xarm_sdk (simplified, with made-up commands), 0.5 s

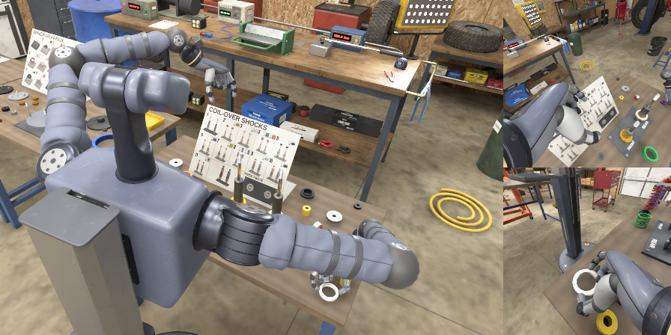R 306 -414 779, -55 -16 -82, -27 96 -1, 35, tips 15 12 114, 15 81 115, 6 45 64, -10 42 58, -22 41 52. L 581 81 1181, -22 -39 -89, -87 50 0, 47, tips 15 -4 124, 15 -89 125, 6 -43 74, -10 -40 66, -21 -39 59. Base. Camera -372 -400 1687, 75 29 -60, 39 -92 5
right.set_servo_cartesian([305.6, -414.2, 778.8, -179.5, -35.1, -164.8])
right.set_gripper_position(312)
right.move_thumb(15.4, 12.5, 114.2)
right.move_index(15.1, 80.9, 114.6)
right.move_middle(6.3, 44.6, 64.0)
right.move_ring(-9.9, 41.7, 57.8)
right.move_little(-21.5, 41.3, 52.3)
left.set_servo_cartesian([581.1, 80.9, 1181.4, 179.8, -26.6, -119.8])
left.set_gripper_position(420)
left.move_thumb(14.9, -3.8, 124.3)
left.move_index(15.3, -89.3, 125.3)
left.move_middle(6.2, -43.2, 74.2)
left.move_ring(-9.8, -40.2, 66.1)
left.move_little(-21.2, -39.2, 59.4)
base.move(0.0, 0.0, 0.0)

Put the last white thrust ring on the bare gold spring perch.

right.set_servo_cartesian([322.9, -374.2, 873.8, -179.6, -35.4, -176.1])
right.set_gripper_position(176)
right.move_thumb(15.7, 16.0, 114.1)
right.move_index(15.5, 78.1, 115.0)
right.move_middle(6.3, 44.6, 63.9)
right.move_ring(-10.1, 41.1, 58.3)
right.move_little(-21.2, 41.4, 52.1)
left.set_servo_cartesian([580.6, 81.6, 1181.5, 179.9, -26.6, -119.8])
left.set_gripper_position(421)
left.move_thumb(15.0, -3.1, 124.2)
left.move_index(15.3, -89.4, 125.3)
left.move_middle(6.2, -42.8, 74.9)
left.move_ring(-9.8, -40.2, 65.5)
left.move_little(-21.0, -39.2, 59.3)
base.move(0.1, 0.0, 0.0)
